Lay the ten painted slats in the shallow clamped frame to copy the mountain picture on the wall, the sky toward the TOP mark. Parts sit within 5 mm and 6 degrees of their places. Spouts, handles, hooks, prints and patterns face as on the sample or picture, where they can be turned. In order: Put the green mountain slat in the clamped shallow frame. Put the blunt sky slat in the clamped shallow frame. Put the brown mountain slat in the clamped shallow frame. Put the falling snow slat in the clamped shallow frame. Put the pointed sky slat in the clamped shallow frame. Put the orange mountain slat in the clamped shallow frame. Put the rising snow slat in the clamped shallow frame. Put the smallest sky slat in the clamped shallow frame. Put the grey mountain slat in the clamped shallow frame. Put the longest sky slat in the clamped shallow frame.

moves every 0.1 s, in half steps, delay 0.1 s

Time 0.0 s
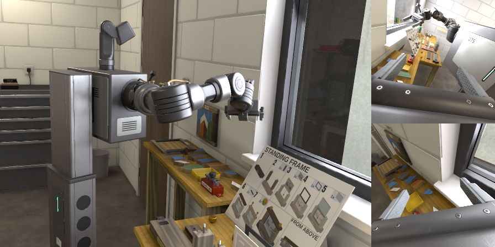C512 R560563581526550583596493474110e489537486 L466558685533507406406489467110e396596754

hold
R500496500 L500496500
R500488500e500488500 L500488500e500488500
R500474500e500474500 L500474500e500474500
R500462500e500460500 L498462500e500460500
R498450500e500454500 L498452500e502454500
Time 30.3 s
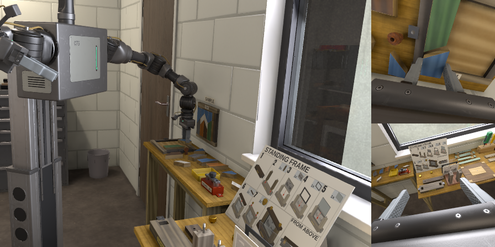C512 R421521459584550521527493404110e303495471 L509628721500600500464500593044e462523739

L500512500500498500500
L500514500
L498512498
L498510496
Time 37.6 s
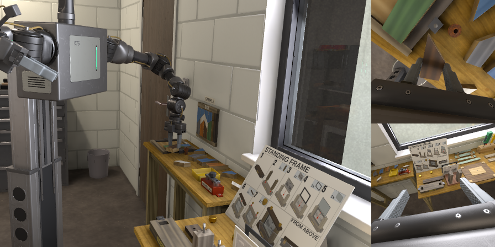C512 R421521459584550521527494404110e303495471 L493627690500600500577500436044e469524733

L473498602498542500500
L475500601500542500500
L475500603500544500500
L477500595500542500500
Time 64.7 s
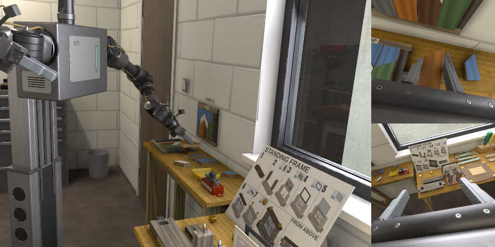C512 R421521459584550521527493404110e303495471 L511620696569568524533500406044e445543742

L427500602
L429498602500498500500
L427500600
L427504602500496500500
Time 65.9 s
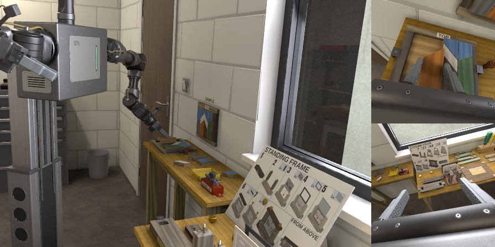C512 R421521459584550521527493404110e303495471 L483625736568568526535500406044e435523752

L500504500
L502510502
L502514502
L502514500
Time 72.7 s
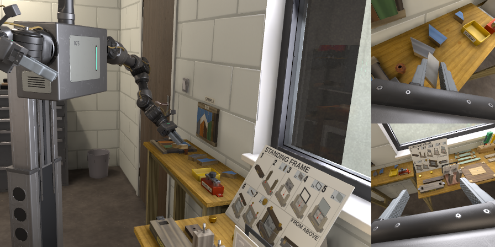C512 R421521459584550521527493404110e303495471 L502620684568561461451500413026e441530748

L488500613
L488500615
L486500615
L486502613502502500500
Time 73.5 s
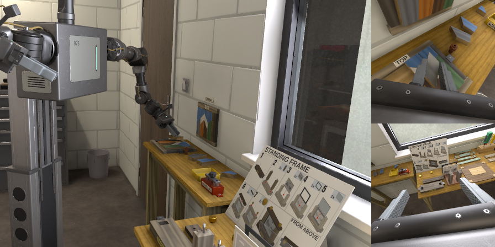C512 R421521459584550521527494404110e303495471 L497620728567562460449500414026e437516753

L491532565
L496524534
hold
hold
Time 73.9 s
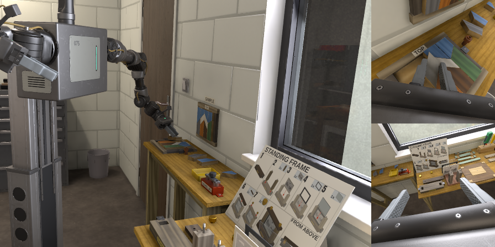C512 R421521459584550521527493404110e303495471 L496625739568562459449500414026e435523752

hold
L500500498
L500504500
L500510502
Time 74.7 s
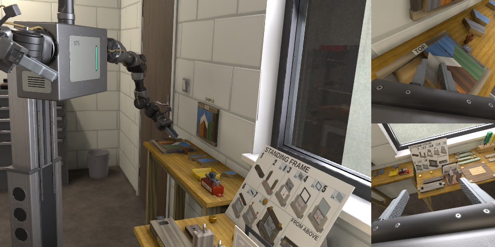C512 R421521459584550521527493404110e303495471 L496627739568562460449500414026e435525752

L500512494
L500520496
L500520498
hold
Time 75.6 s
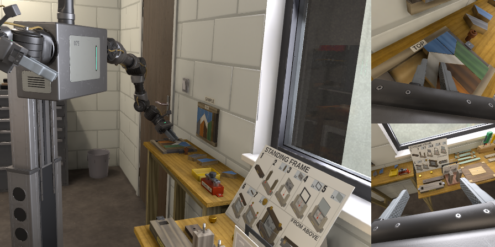C512 R421521459584550521527493404110e303495471 L495631738567562459448500415026e435529751

hold
hold
hold
L500498500
L500486500
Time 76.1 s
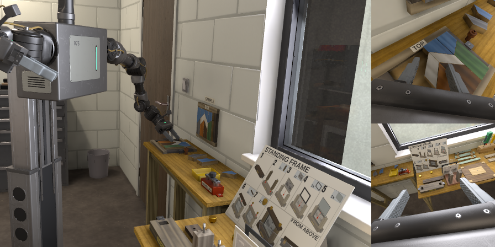C512 R421521459584550521527493404110e303495471 L496631738567562459448500415057e435529751

L502474498500498500500
L511472479500494500500
L522478457500490498500
L538488428498484498500
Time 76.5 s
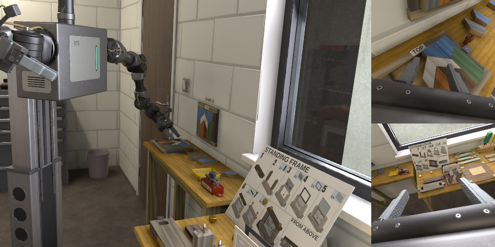C512 R421521459584550521527493404110e303495471 L497627736568562461450500413057e435525752

L547494409498478498500
L555498399498476498500
L555500397500476498500e521528487
L555500397500476498500
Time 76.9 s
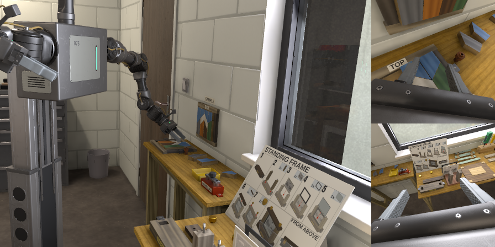C512 R421521459584550521527493404110e303495471 L507626717575560472465500406057e438526750

L553500397500474498500
L553500399500476498500
L555500397500476498500
L555500399500476498500
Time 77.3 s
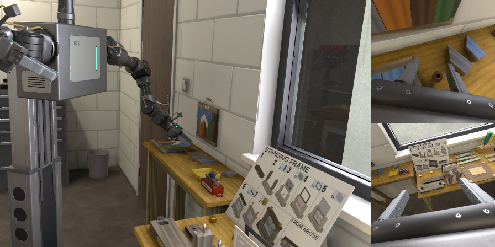C512 R421521459584550521527493404110e303495471 L516626699579559483479500402057e442534747

L553500399498474498500
L553498399500474498500
L553498399500476498500
L553500399500476498500
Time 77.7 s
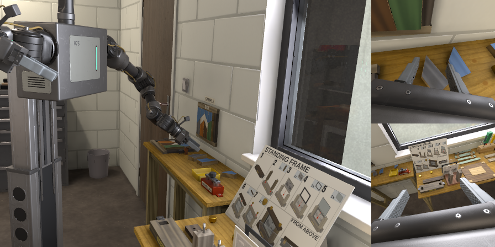C512 R421521459584550521527493404110e303495471 L527626679581558497496500400057e449550737

L553500399500476498500
L555500397500474498500e554572385
L555500397500474498500e560560375
L555500397500474498500
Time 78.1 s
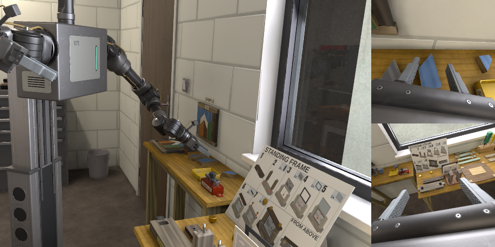C512 R421521459584550521527493404110e303495471 L537626660582557510512500401057e457565718

L553500399502476498500
L555498397502476498500
L553498399500476498500
L553500399500474498500
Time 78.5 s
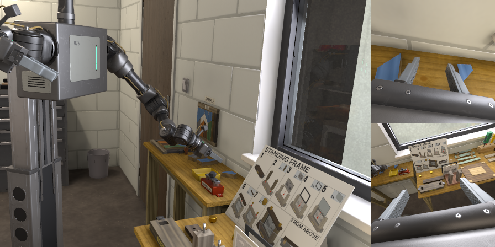C512 R421521459584550521527493404110e303495471 L548626640580556524528500404057e468573691

L551500401500476498500
L542504418502480498500
L529510442500486498500
L515508471500492500500
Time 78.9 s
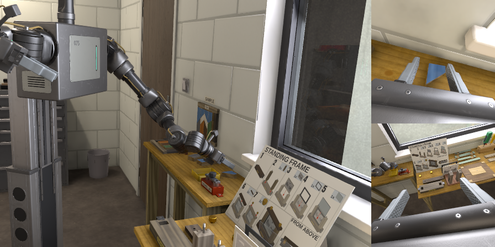C512 R421521458584550521527494404110e303495472 L557627621576554536543500410057e473574657

L506504492
hold
hold
hold
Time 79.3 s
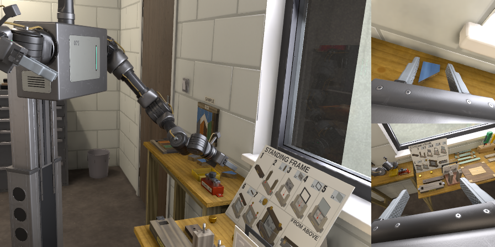C512 R421521459584550521527493404110e303495471 L558627620575555537545500411057e473574654

L510516503
L516532509
L515534509
L506524506
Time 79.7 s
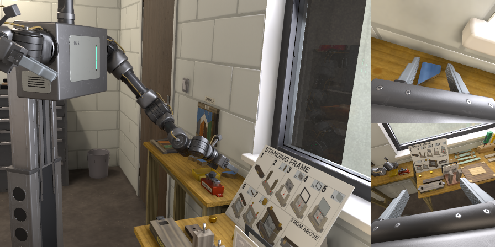C512 R421521459584550521527494404110e303495471 L560632621575555537545500410057e472575652

L500512502
hold
hold
hold
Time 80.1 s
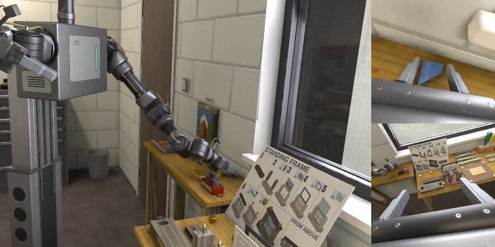C512 R421521459584550521527493404110e303495471 L560633621575555537544500410057e471575651

hold
L500500500500500500480
hold
hold
hold
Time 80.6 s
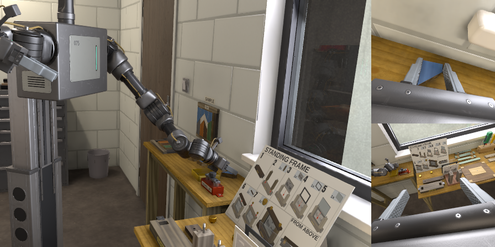C512 R421521459584550521527493404110e303495471 L560633621575555537544500410044e471575651

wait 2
L502496500500500500490
L500490500
L500478500
L500466500
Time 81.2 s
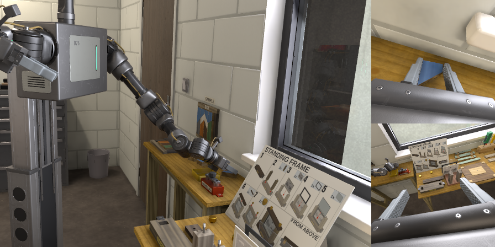C512 R421521459584550521527493404110e303495471 L560632621575555537544500410044e472575651

L497452514
L488446535
L473452561500502500500
L461466588
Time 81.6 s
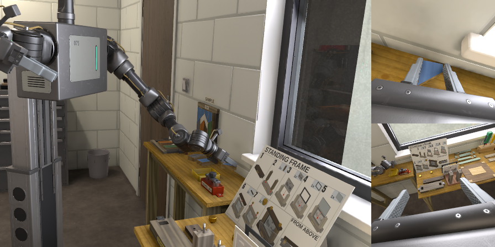C512 R421521459584550521527494404110e303495471 L559623624575555537544500410044e475573659

L455482602500502500500e498486618
L452492609e490484615
L452498609500502500500
L452502609
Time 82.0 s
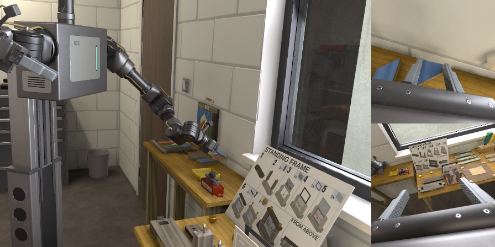C512 R421521459584550521527493404110e303495471 L550619644576555535543500410044e475570681

L451502607502502500500
L451500607
L452500609500502500500
L453502607500502500500
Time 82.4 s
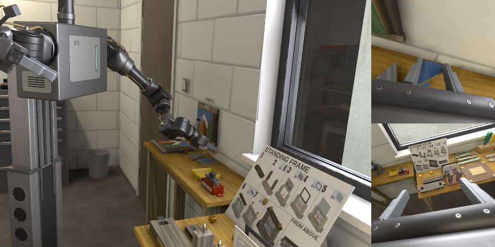C512 R421521459584550521527494404110e303495471 L541620664576555535541500409044e472564702

L453502607e443476593
L453500607500502500500
L451500607
L451498607500502498500
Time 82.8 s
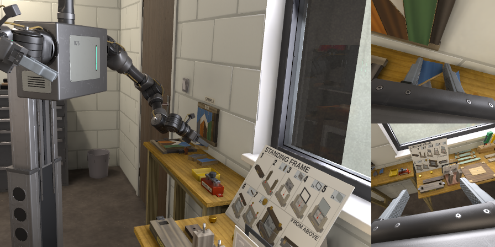C512 R421521459584550521527494404110e303495471 L532620685577555533540500408044e461559720

L451500605500502500500
L453500605500504500500
L453500605
L451500605
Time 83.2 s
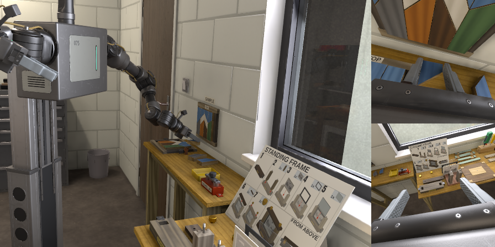C512 R421521459584550521527493404110e303495471 L521620708578554532538500408044e448545739

L451500605500502500500
L451500605
L451502605
L453508605500502502500
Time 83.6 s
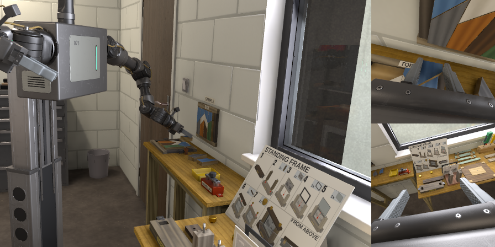C512 R421521459584550521527493404110e303495471 L512620728578554531537499407044e442533747

L459516594
L466528574
L478530545
L491518520
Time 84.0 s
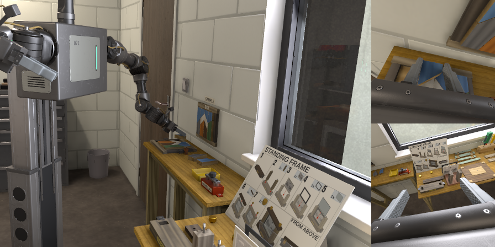C512 R421521459584550521527493404110e303495471 L506624743578555530536500407044e439528750

L498506506502500500500
hold
hold
L498504500
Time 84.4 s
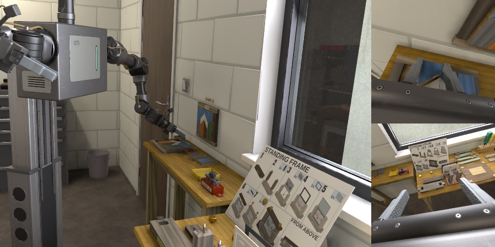C512 R421521459584550521527493404110e303495471 L505625744578555530536500407044e439529749

L498510500
L498514500
L500512500
L500510498
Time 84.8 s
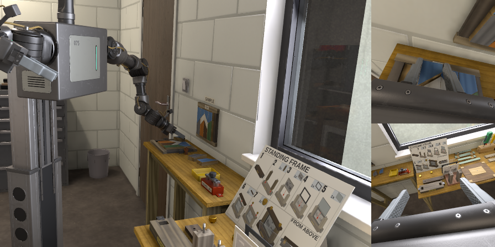C512 R421521459584550521527493404110e303495471 L505627744578555530536500407044e439531749

L500510494
L500516494
L500520498
L500516500
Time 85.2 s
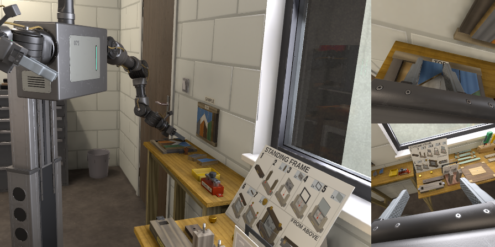C512 R421521459584550521527493404110e303495471 L505630744578555530536500407044e439534748

hold
hold
hold
L500500500500500500513
hold
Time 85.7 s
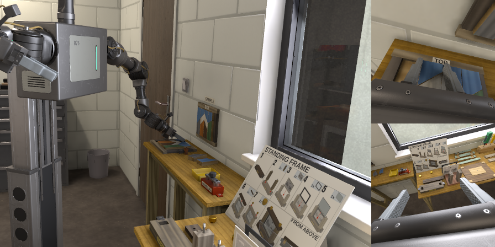C512 R421521459584550521527493404110e303495471 L505631744578555530536500407044e439535748

hold
hold
L500492500
L500480500
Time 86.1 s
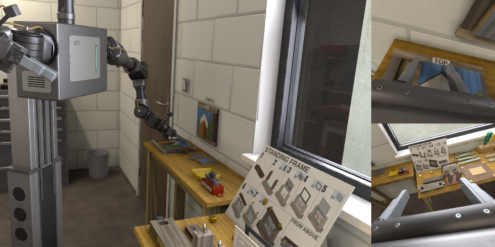C512 R421521459584550521527493404110e303495471 L505631743578555530536500407057e439535748

L503472488500498500500
L508476466498494502500
L517484437496490504500
L525492413496484506500
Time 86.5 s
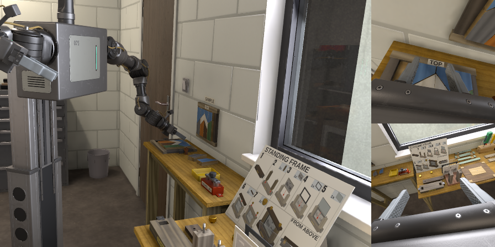C512 R421521459584550521527493404110e303495471 L506627740577556532538500408057e439532748

L529498396496482506500e533544472
L530500388496480506500
L530500388496480508500
L528500390496480508500
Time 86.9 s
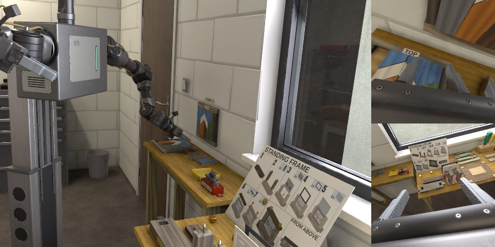C512 R421521459584550521527493404110e303495471 L512626717569560540551500414057e446543741

L528500390494480508500
L530500388494480506500
L530500390494480506500
L530500390494480506500
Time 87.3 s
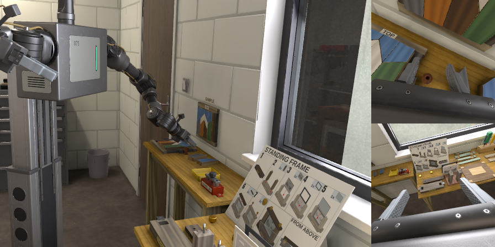C512 R421521459584550521527493404110e303495471 L517626698561564546561500420057e452553733

L525504403494482506500
L518510425496486504500
L512512453498492502500
L505508480
